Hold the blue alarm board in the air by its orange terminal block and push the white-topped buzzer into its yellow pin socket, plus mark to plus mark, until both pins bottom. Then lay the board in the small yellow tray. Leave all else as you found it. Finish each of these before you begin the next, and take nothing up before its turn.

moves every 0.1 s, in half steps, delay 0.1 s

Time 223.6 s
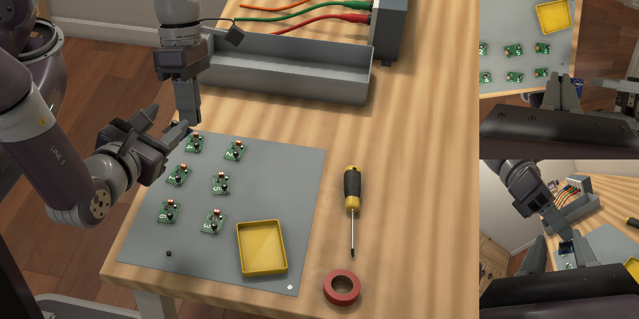C546 R467657423541522589585525455044e419581370 L475670432505590457465462414006e444553457

R487488439 L552564488515478487500
R484486431 L555562471519472485500
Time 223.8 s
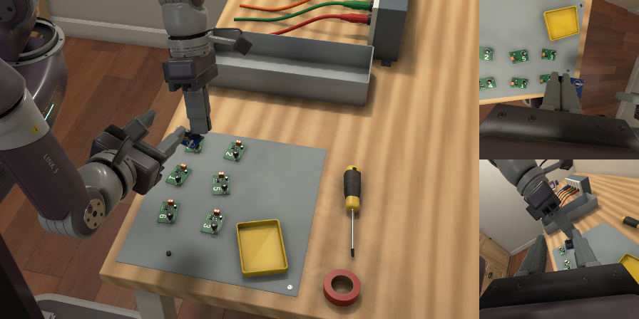C546 R466657418541522589585525454044e418580367 L480676432510592461469466411006e449557457

R482486432 L550554463520472484500
R486488444 L544548458519472482500
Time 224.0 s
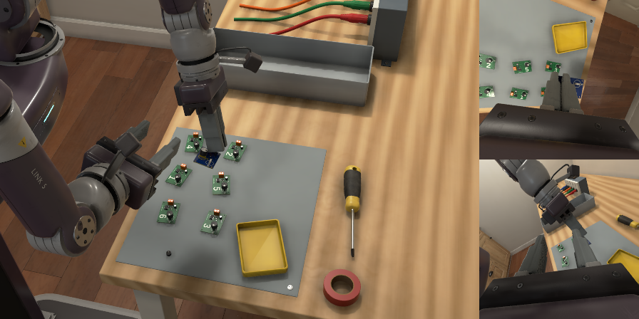C546 R464655410541522589585525454044e417579363 L487684429519593469477474406006e452563452

R489490459 L540544455516474481500
R490492468 L535542459513476484500
